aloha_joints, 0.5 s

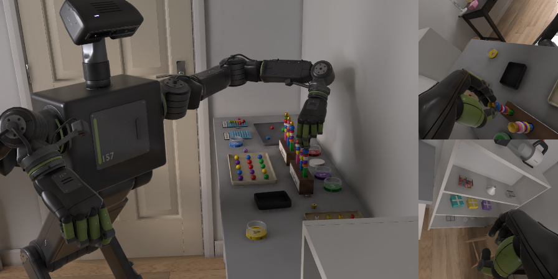R joints 80 80 -55 132 81 -82 43, 389 -284 239, 0 1 -100, 99 16 1, 13, tips 17 27 106, 18 67 107, 7 44 74, -10 40 66, -21 39 60. L joints 71 101 -71 84 130 -92 -91, 288 536 161, 0 0 -100, -27 96 0, 7, tips 15 -35 124, 24 -57 125, 6 -56 125, -10 -43 56, -22 -42 51. Torso joints 373. Base. Camera 1013 -620 660, -66 67 -34, 72 69 -4
[1.245, 1.770, -1.241, 1.460, 2.274, -1.600, -1.586, 0.07, 0.015, -0.035, 0.124, 0.024, -0.057, 0.125, 0.006, -0.056, 0.125, -0.010, -0.043, 0.056, -0.022, -0.042, 0.051, 1.400, 1.398, -0.965, 2.303, 1.409, -1.429, 0.743, 0.13, 0.017, 0.027, 0.106, 0.018, 0.067, 0.107, 0.007, 0.044, 0.074, -0.010, 0.040, 0.066, -0.021, 0.039, 0.060, 0.373, 0.000, 0.000, 0.000]

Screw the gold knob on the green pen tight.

[1.245, 1.770, -1.242, 1.460, 2.274, -1.600, -1.586, 0.21, 0.015, -0.029, 0.124, 0.024, -0.064, 0.125, 0.006, -0.065, 0.125, -0.010, -0.041, 0.062, -0.021, -0.040, 0.056, 1.400, 1.399, -0.965, 2.304, 1.408, -1.429, 0.743, 0.14, 0.017, 0.027, 0.106, 0.018, 0.067, 0.107, 0.007, 0.044, 0.074, -0.010, 0.041, 0.065, -0.021, 0.039, 0.060, 0.373, 0.000, 0.000, 0.000]
